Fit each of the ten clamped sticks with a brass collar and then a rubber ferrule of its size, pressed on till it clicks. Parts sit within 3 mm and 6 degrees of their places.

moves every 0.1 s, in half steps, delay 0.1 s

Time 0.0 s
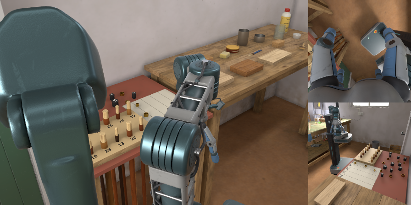C530 R521640425500600500449500414160t500407658i593500658m500593658r407500658e506584359

hold
R500494500e500494500
R500482500e500482500
R500464500e502466500
R500450500e509456498
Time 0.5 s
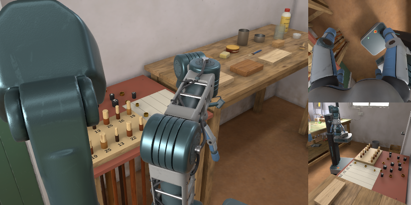C530 R521638425500600500449500414160t500407658i593500658m500593658r407500658e506582359

R500442500e514452495
R500444500e512452495
R498448500e505454497
R500456500e491454504
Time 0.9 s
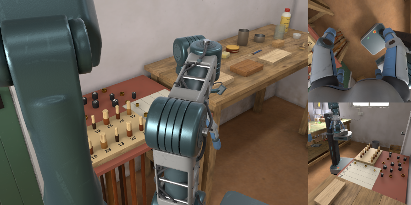C530 R521626425501600500449501414160t500407658i593500658m500593658r407500658e508573358

R500472500e480462506
Re486482505
hold
R500500498
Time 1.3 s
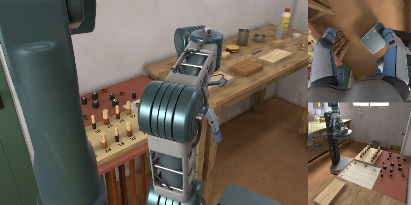C530 R521622425500600500449500414160t500407658i593500658m500593658r407500658e506565359

hold
hold
R476506505500510500500t500503500i497500500m500497500r503500500e451506501
R453514507500520500500t500512500i488500500m500488500r512500500e401514501
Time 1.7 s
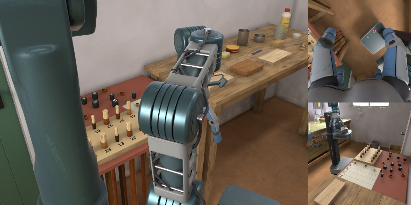C530 R521622425500600500448500414160t500407658i593500658m500593658r407500658e506565359

R424520509500522500500e381518500
R415520504500520498500t500511499i489500499m500489499r511500499e414516490
R409518503500522498500t500511499i490500499m500490499r510500499e453514481
R401520501500522498500t500512500i489500500m500489500r511500500e474510481
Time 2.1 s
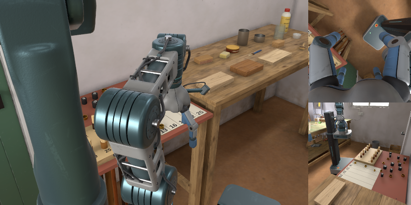C530 R503627427500600500434500425136t500423657i578500657m500578657r422500657e485569358

R399528503500524500500t500513500i488500500m500488500r512500500e476508488
R397532502500524500500t500513500i488500500m500488500r512500500e475506494
R397532500500524500500t500512500i488500500m500488500r512500500
R396530498500524500500t500512500i488500500m500488500r512500500
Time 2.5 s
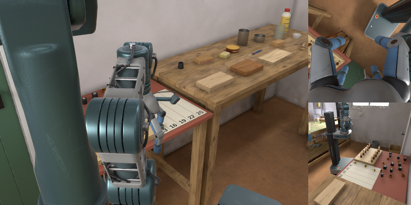C530 R485633428500600500423500436110t500437657i566500657m500566657r434500657e482570356

R396532496500524502500t500512500i488500500m500488500r512500500
R397532494500524502500t500512500i488500500m500488500r512500500
R397532492500522502500t500512500i488500500m500488500r512500500
R398530490500522500500t500512500i488500500m500488500r512500500
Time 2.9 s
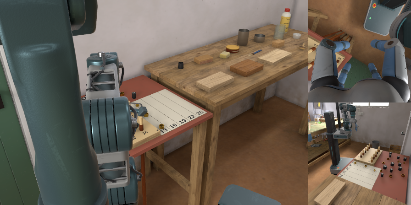C530 R463639427501600500413500450081t500452657i552500658m500552658r448500658e477570356

R398530486500524502500t500512500i488500500m500488500r512500500
R399530484501524502500t500512500i488500500m500488500r512500500
R409528485501524502500t500512500i488500500m500488500r512500500
R427522487500524502500t500507500i488500500m500488500r512500500
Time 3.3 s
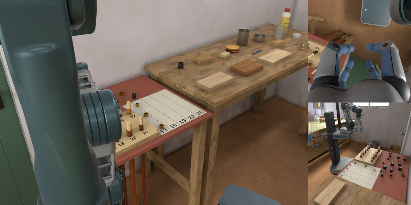C530 R442646424501600500406501466051t500467657i538500658m500538658r462500658e470569358

R454514493500518502500t500505500i488500500m500488500r512500500
R480506497t500503499i496500498m500496498r504500498
Rt500512496i486500494m500486494r514500494
Rt500504499i493500498m500493498r507500498
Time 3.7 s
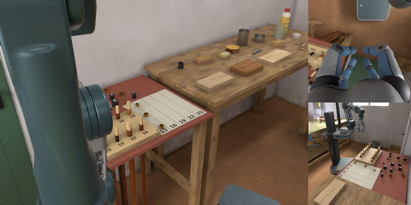C530 R434648422500600500403500476029t500477656i525500656m500525656r475500656e466567360

Rt500507497i486500495m500486495r514500495
Rt500495502i506500503m500506503r494500503
Ri506500503m500506503r494500503 B500500496
B500500490
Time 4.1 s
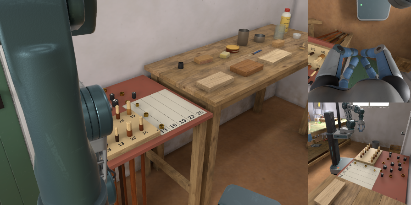C530 R434648422500600500403500476021t500479656i519500655m500519655r481500655e466567360

Rt500498501i503500502m500503502r497500502 B501500482
B501500475
B501500468
B501500463
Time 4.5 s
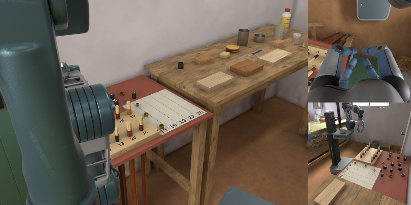C530 R440648427500600500402500482030t500476657i525500658m500525658r475500658e468567362

B501500457
B502500451
R502498500 B502500445
B502500441
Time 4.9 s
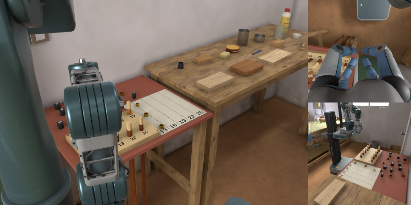C530 R454648433500600500400500497030t500476657i525500658m500525658r475500658e471567365

R502500500 B502500436
B502500432
B502500427
B503500424
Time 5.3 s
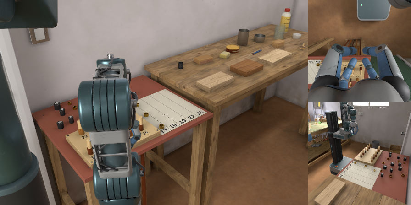C530 R472648439500600500401500514030t500476657i525500658m500525658r475500658e476567368

B503500421
B503500419
B503500417
B503500415
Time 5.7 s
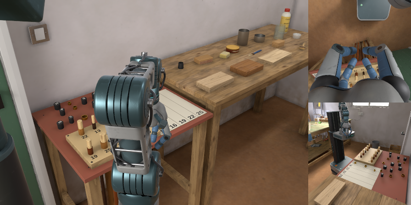C530 R500648441500600500409500540030t500476657i525500658m500525658r475500658e486567372

B503500415
R500500500500502500500 B503500415
B502500415
B502500415
